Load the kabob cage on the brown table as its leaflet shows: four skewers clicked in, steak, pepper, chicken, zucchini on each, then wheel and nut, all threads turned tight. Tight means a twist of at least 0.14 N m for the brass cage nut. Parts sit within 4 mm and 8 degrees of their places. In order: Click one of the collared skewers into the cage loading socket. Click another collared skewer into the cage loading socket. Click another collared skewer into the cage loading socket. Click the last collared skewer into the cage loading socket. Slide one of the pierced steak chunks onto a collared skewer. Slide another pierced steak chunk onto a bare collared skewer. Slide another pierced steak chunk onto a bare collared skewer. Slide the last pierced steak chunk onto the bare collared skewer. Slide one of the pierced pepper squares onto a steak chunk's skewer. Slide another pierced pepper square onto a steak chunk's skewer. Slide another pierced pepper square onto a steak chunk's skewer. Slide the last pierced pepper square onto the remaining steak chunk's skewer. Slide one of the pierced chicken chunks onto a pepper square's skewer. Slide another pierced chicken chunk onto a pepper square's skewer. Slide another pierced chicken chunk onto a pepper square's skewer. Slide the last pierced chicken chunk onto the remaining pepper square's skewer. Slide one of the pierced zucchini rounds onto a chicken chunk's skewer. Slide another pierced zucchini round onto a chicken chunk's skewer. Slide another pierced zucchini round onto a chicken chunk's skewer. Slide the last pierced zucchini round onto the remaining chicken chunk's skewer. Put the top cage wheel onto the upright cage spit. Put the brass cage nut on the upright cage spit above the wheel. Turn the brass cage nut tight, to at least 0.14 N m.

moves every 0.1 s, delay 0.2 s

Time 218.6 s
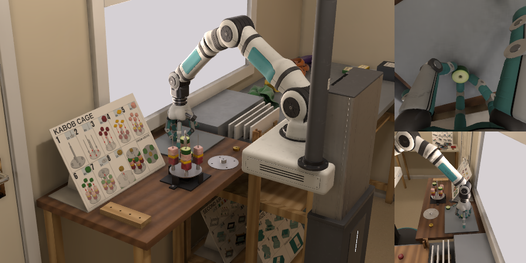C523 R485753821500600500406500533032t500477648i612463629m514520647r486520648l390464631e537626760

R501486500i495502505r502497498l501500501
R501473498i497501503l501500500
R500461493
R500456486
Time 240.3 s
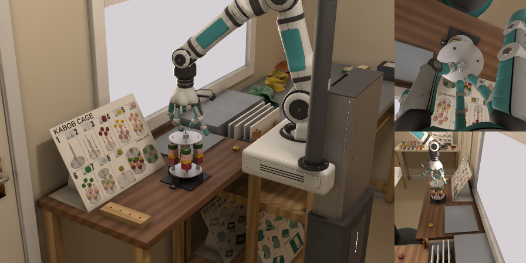C523 R492706742500600500407500464030t500477647i609465633m513519646r486518646l388463630e567583710

Rt500480506i495502504m511516506r489516506l507502506
Rt500457506i485505511m525535506r475535506l517505513
Rt500445500i478507514m533545500r467546500l523508515
Rt500454494i480506511m528539494r472539494l520507511
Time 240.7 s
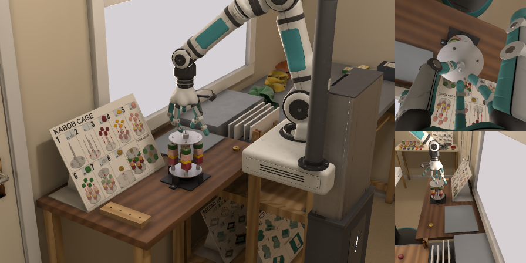C523 R492706742500600500407500464054t500464651i608465634m520528651r480528651l392465633e567583710

Rm517523493l512504506
hold
hold
hold
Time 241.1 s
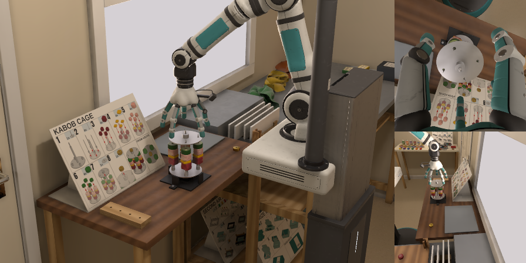C523 R492706742500600500407500464158t500411647i586472646m551571648r449571648l413472646e567583710

R507498507500498500500t500509500i496501500m499498500r502497500l504501500
R512496513500496500500t500513500i493502500m496495500r504494500l507502500
R515496516500495500500i491503500m495492500r505492500l509503500
R516497517500494500500t500507500i491503500m494492500r506492500l510503500
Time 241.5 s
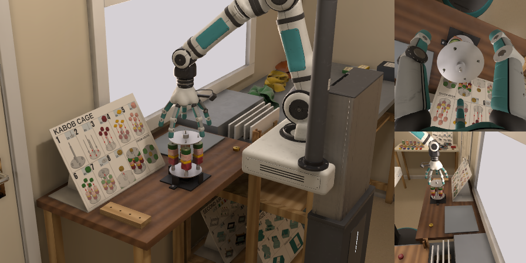C523 R493706744500600500408500462157t500416647i583473647m552571647r449571647l417473647e569583710

R518499519500493500500t500505500i491503500m494492500r506492500l510503500
R520501522500492500500t500505500i490503500m494492500r506492500l510503500
R520502523500491500500t500504500i490504500m494492500r506491500l510503500
R521502523501491500500t500505500i489504500m494492500r506491500l511504500
